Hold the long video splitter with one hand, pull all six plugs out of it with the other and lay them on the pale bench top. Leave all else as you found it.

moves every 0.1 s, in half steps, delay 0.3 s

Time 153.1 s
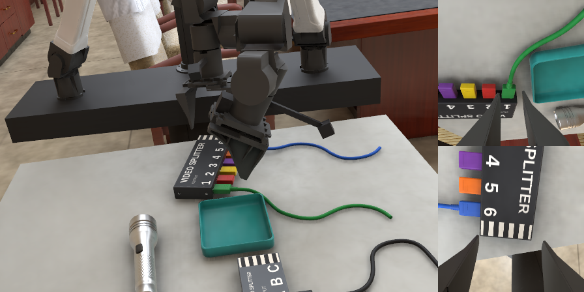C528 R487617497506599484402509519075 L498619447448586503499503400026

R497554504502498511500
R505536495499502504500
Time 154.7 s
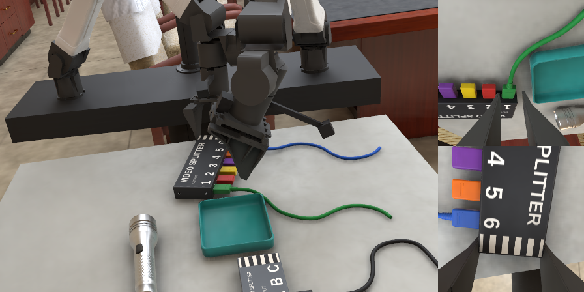C528 R489626496503599483402506519070 L498619447448586503499503400026

R490498476499480496500 L481510494500506502500
R490500478499482496500 L480512496500506502500
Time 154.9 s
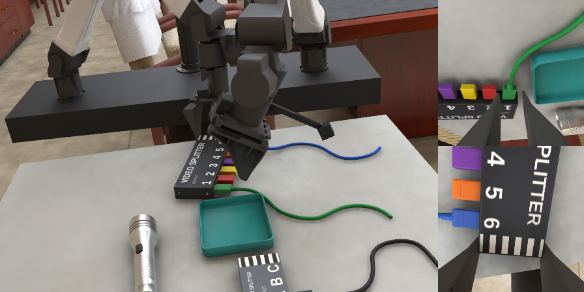C528 R488626496504599483402506516070 L497620447448585504498504400026

R493500482498484498500 L482510499
L484508497
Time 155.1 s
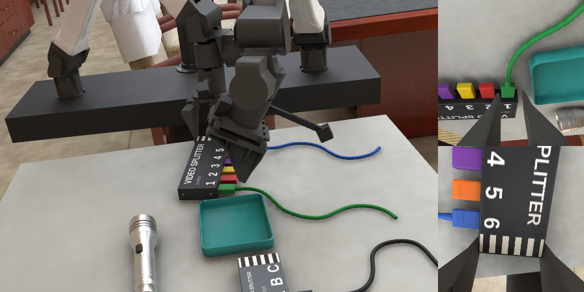C528 R487626494505598483401506511070 L497620447448585505497504400026

hold
R501500494 L492506499
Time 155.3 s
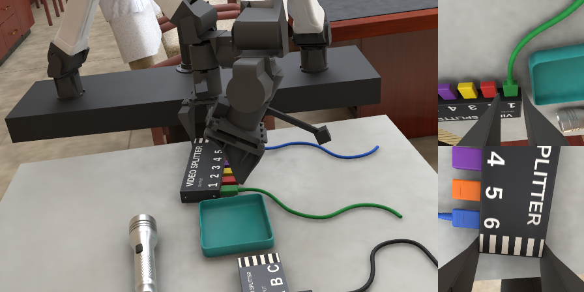C528 R486626493505598483400506506070 L496621447448585505496504400026

hold
R496508499502496498500 L492508499502504502500
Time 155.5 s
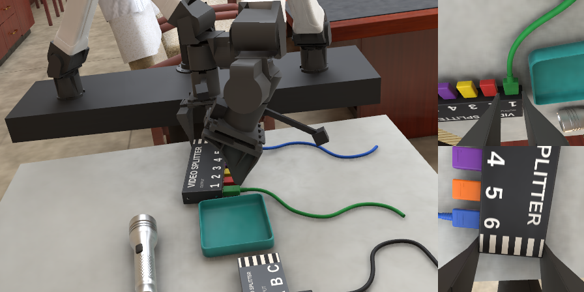C528 R486626492505598483400506505070 L495621447448585505495503400026

R468546529516498511500 L488518498
R439582558530500524500 L486526499500506500500
R432588561532502526500 L486534499500504500500
R433586559532502526500 L486536499500502498500
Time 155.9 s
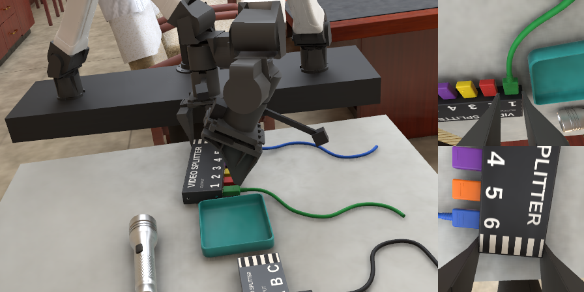C528 R486626493505598483400506505070 L495621446448585506495504400026

L487534502503500496500
L491528504503500496486
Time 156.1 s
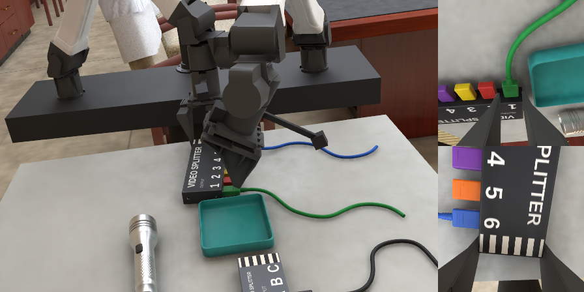C528 R486626493505599484400506505070 L494623447448585506494504400026

hold
hold
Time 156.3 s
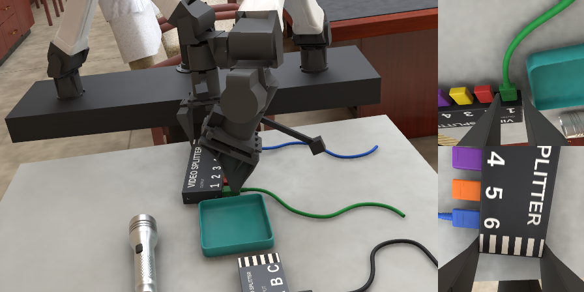C528 R486626494505599484400506505070 L493625446448585506494503400026

L496518499
hold
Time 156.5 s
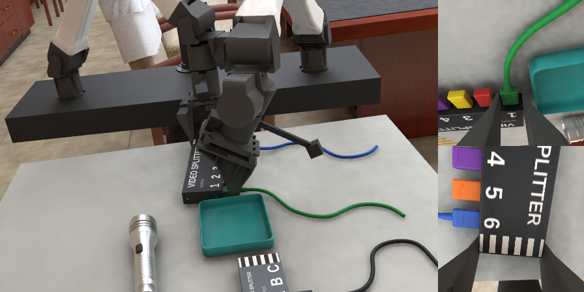C528 R486626493505599484400506505070 L493626447449586507494504400019

L496516499500500498490
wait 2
R328600567536534561500 L564520503504492476500
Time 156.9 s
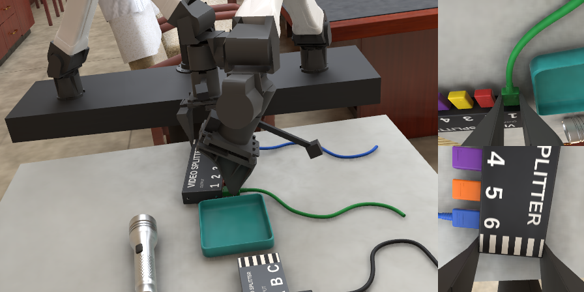C528 R485627494505599485400505505070 L493626447449586507494504400019

R241612575540560593500 L635520508508484453500
R223618582543564599500 L702520516515476428500
R226620587545562598500 L761518520519470408500
L762516523519470408500
L677508522516480444500
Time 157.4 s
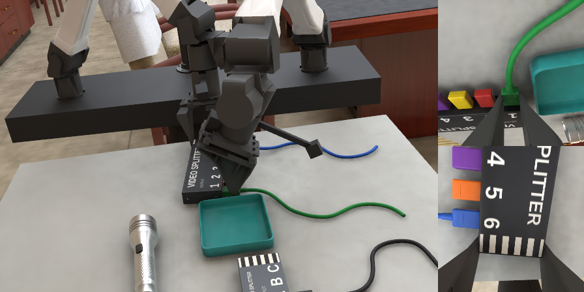C528 R484627494503599485400504506070 L495626446451587507495505400019

hold
hold
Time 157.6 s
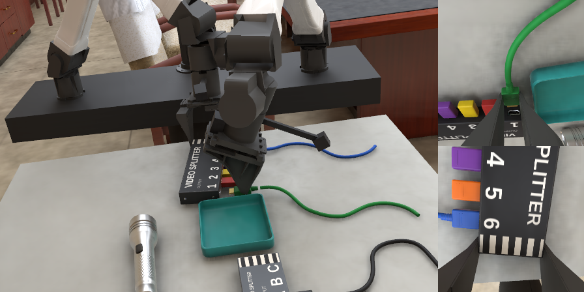C528 R481628493500599485401503516070 L514627446474596506505508400019

hold
hold
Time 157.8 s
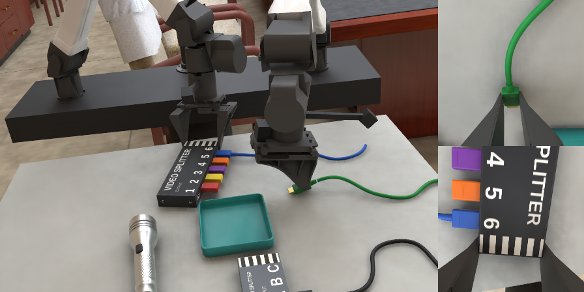C528 R479629492498599485403502522070 L528627447486599507513509401019

R381594576539494552500 L445470492495518540500
R476578553527470521500 L397438475488534579500
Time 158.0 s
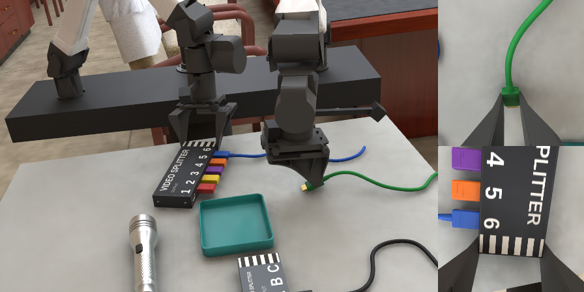C528 R479629492498599485403502522070 L529627448487599508513510401019

R491582559527466517500 L409450461486540577500
R485590574534472516500 L454482451485534550500
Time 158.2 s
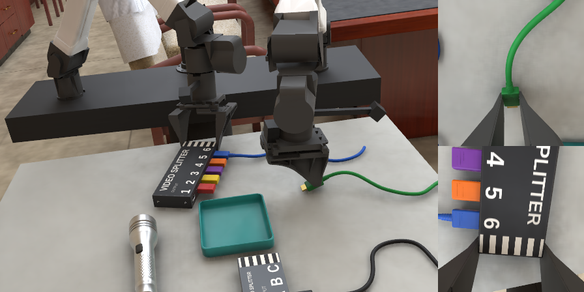C528 R479628492499599485403502522070 L528627448486599509511510401019

R472594578537482519500 L494520454488522522500
L507546475497512508500
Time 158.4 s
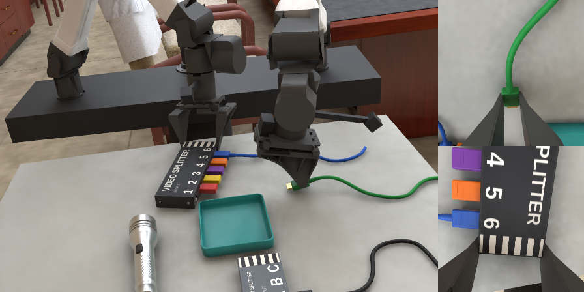C528 R482627490501598482401504515070 L517624447460591511496511401019

L508552499
L504546511506502501500
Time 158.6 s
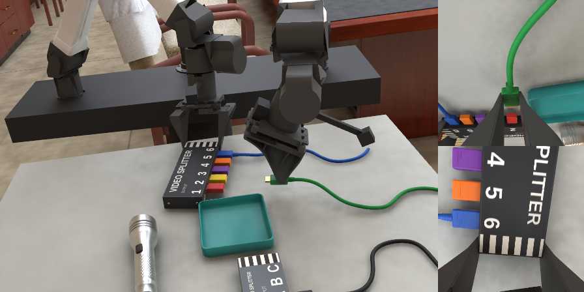C528 R482627490501598482401504513070 L514621442449585510484503401019

L503534509
hold
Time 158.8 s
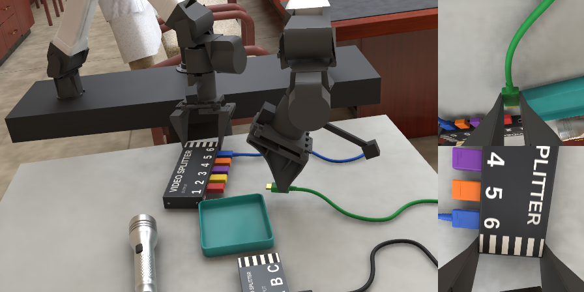C528 R482627490501598482401504513070 L515625440449585511481502402019

hold
hold
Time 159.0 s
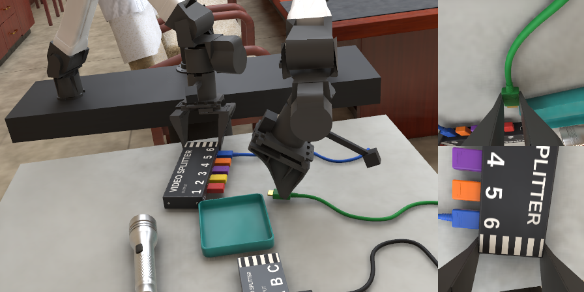C528 R482627490501598482401504513070 L515627440449585512481502402019

L503518507504500501510
L503520507504500501508
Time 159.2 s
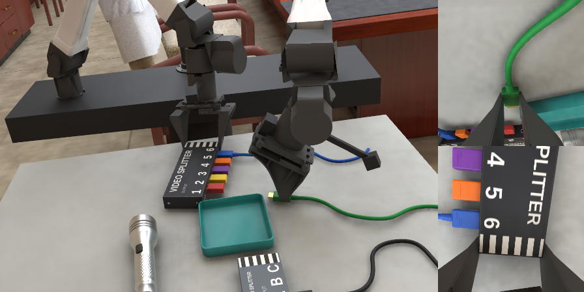C528 R482627490501598482401504513070 L515627440449585512481502402019

L503520507
hold
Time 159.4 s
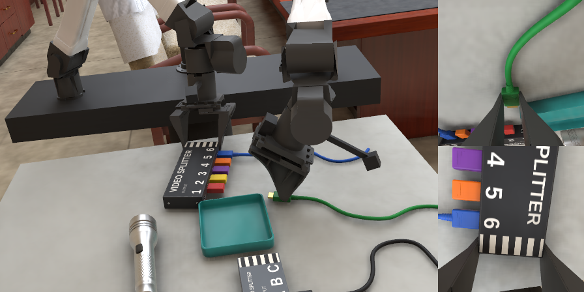C528 R482627490501598482401504513070 L515627440449585512481502402021

L496496501502500502500
L483460495497500504500
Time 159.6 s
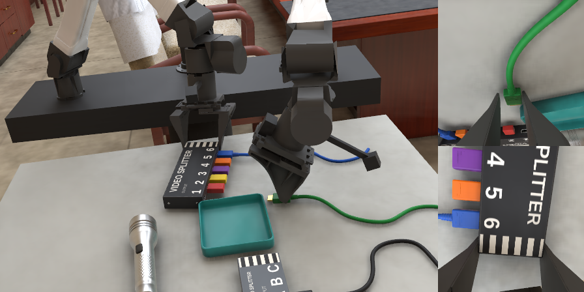C528 R482627490501598482401504513070 L515628441449585512481503402027

L467438494493500503500
L445432500491498503500
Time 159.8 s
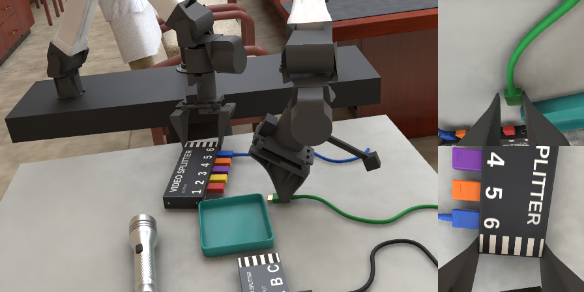C528 R482627490501598482401504513070 L514628441449585512481503402027

L423438513492498501500
L408452524494496499500
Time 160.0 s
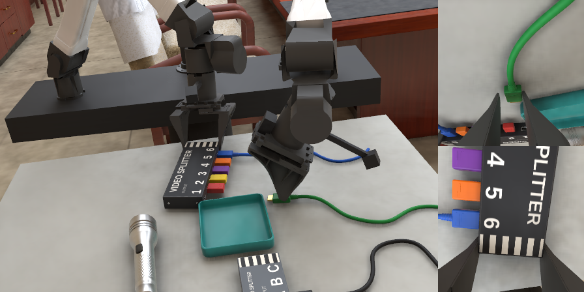C528 R482627490501598482401504513070 L513625441448585513481503402027

L413472533496496497500
L426492538498494498500
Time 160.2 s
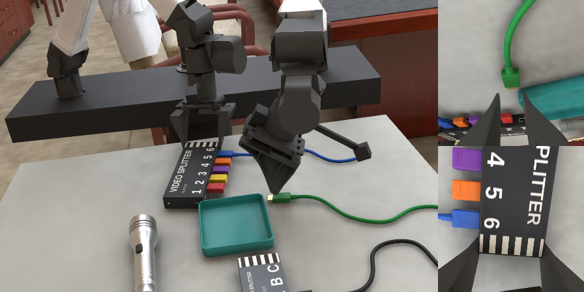C528 R482627490501598482401504513070 L506621442448585511482502402027

L445504533500496498500
L461508524
